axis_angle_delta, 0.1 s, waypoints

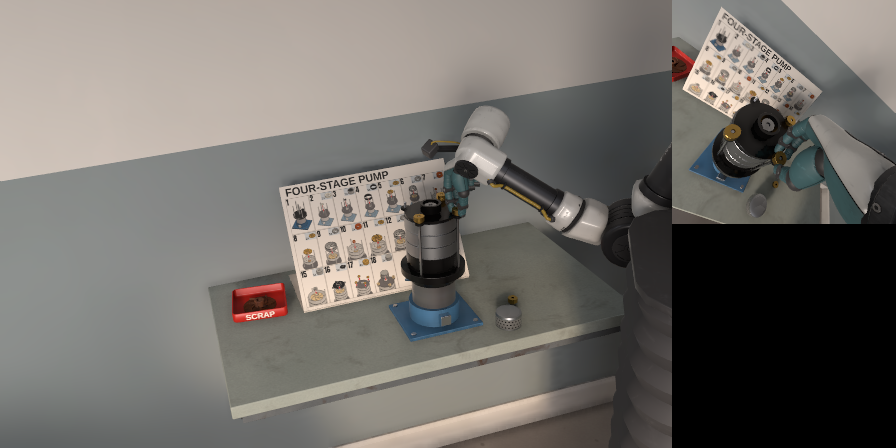R 449 -361 279, 1 0 -100, 48 -88 0, 12, tips 13 32 124, 24 60 125, 5 58 124, -10 42 56, -22 42 51. Base. Camera 247 947 880, 31 -85 -43, -95 -30 -9

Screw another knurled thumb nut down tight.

position: 0.2 0.1 0.0; rotation: 0.00 0.02 -1.00 24.2; gripper: 0.0; thumb: 0.6 1.4 -0.4; index: -0.2 -0.9 -0.3; middle: 0.1 -0.3 -0.1; ring: 0.0 0.0 0.0; little: 0.1 -0.1 0.1
base: 0.0 0.0 0.0
